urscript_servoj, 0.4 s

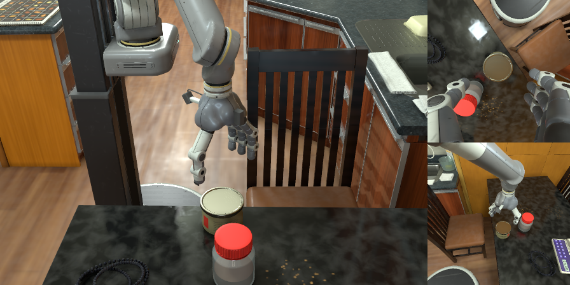R joints 69 36 9 93 -21 59 -125, 335 -521 195, 2 1 -100, 64 76 2, 123, tips 0 -74 176, 30 71 178, 0 72 178, -30 71 179. Torso joints 775. Camera 380 -1390 804, -6 84 -54, 100 5 -3
servoj([1.2057, 0.6346, 0.1520, 1.6289, -0.3682, 1.0349, -2.1738])
rq_move(50)
set_thumb([0.000, -0.074, 0.176])
set_index([0.030, 0.071, 0.178])
set_middle([0.000, 0.072, 0.178])
set_ring([-0.030, 0.071, 0.179])
set_torso([0.775])

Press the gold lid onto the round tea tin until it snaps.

halt
